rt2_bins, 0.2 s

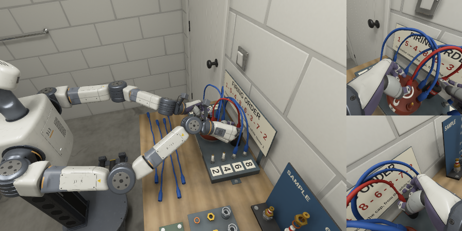R 898 -169 988, 76 46 -46, 52 -86 0, 14, tips 15 26 124, 15 68 126, 7 44 69, -10 41 61, -22 40 55. L 817 -53 968, 62 -49 -61, -63 -77 -3, 15, tips 15 -26 124, 15 -68 125, 7 -44 69, -10 -41 61, -22 -40 55. Base. Camera 552 -660 1580, 11 74 -67, 97 -24 -10

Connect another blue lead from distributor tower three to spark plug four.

0 100 123 127 108 141 135 218 128 128 128 128 128 128 128 128 128 128 128 129 128 128 128 108 147 132 147 137 120 217 128 128 128 128 128 128 128 128 128 128 128 129 128 128 128 128 128 128
